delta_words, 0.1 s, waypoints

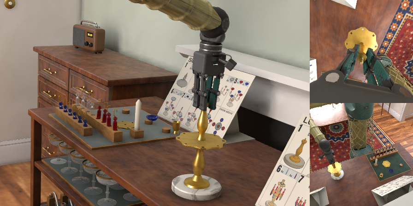R 171 379 1439, -1 100 1, -83 0 -55, 22. Base. Camera 657, 2 26 96, 100 -7 0

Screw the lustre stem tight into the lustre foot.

R up 1 away 1 tipnear 1 cw 17 tipleft 1 close 22 B500500500
